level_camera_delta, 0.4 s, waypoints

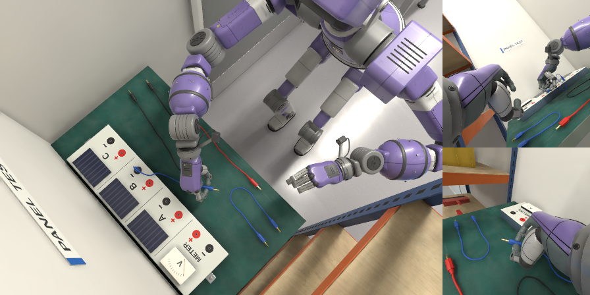R -50 1061 192, 37 91 -18, -28 -7 -96, 0, tips 17 35 106, 19 55 108, 6 45 63, -10 43 56. L 182 988 194, -77 58 -28, 54 82 19, 11, tips 18 -29 106, 18 -66 107, 6 -43 74, -10 -40 66. Base. Camera 1123, -1 96 29, 100 1 0

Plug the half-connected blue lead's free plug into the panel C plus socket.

R475482517489478551499t502513493i502489493m500500501r500500500 L500500500500500500501t500500500i500500500m500500500r500500500 B500500500
